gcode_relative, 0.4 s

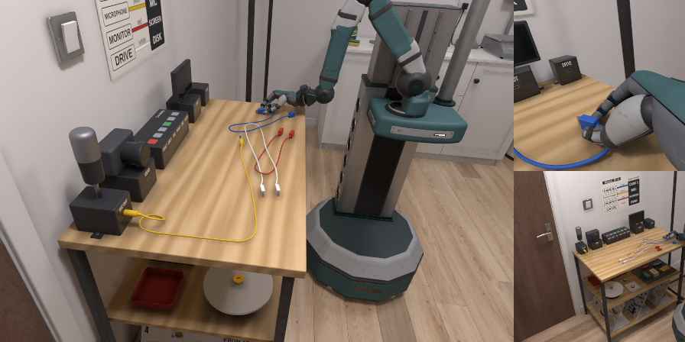R 28 -511 14, 43 -71 -56, -78 -60 17, 3, tips 16 34 125, 16 60 126, 6 43 74. Base. Camera 1232 -415 525, -83 -8 -55, -12 99 5

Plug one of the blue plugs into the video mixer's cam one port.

G91 G1 X0.1 Y0.1 Z0.5 A0.0 B0.0 C0.0 S0.4
M100 (thumb) 1.1 4.4 -2.5
M100 (index) 0.7 -5.3 -2.4
M100 (middle) 0.4 -0.2 -1.4
